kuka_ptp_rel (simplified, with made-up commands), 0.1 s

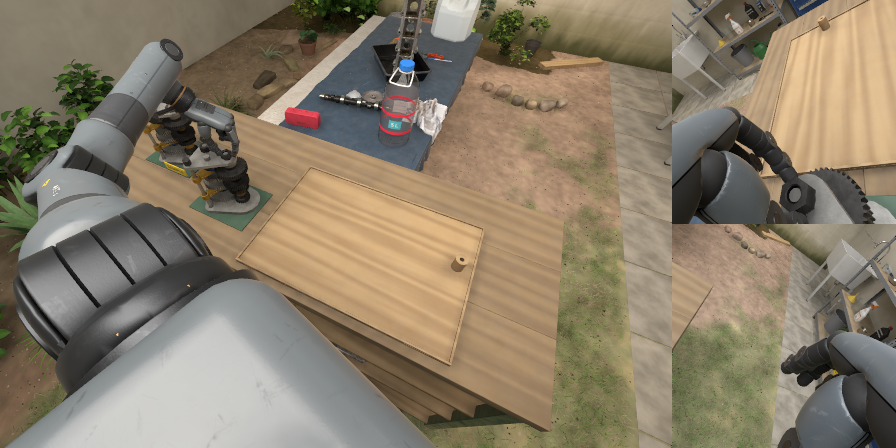R joints 5 135 -28 134 69 -17 63, 487 -380 331, 0 0 -100, 100 0 0, 96, tips 17 -13 122, 29 106 123, 6 107 125, -18 107 121. L joints -9 69 26 62 101 -89 -80, 355 683 210, 0 -1 -100, -73 68 -1, 14, tips 16 -24 124, 25 -64 124, 6 -44 66, -13 -41 58. Torso joints 816. Base. Head 43 54. Camera 104 50 721, 43 40 -81, 68 -73 0

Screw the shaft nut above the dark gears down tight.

R: PTP_REL {A1 0.09, A2 0.08, A3 -0.19, A4 0.02, A5 0.00, A6 0.15, A7 -0.02}
L: PTP_REL {A1 -5.76, A2 -1.80, A3 3.31, A4 6.52, A5 -1.92, A6 6.54, A7 10.27}
L: GRIP(16.2)
L: SET_thumb({thumb_x 0.0, thumb_y 0.9, thumb_z 0.1})
L: SET_index({index_x 0.0, index_y -1.4, index_z 0.0})
SET_base({forward 0.1, left 0.0, turn_left -0.05})
